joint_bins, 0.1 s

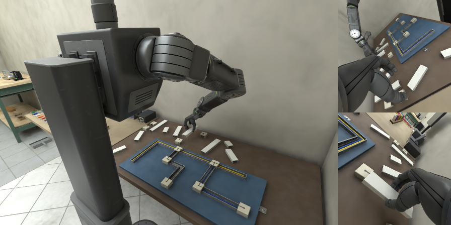R joints 68 17 -113 64 117 -29 -58, 504 -7 45, 0 -5 -100, 8 100 -5, 24, tips 13 20 105, 19 56 105, 5 56 105, -8 34 48, -18 34 44. L joints 67 80 -104 104 122 -43 -88, 361 321 139, 0 -1 -100, -9 100 -1, 50, tips 13 -8 105, 20 -71 105, 5 -70 105, -9 -34 56, -18 -33 50. Torso joints 875. Base. Camera -282 -465 580, 72 56 -42, 60 -80 -5

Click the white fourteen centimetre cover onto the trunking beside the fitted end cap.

140 135 110 152 103 138 161 28 128 128 128 128 128 128 128 128 128 128 128 128 128 128 128 128 128 128 128 128 128 128 160 128 128 128 128 128 128 128 128 128 128 128 128 128 128 128 127 128 128 128
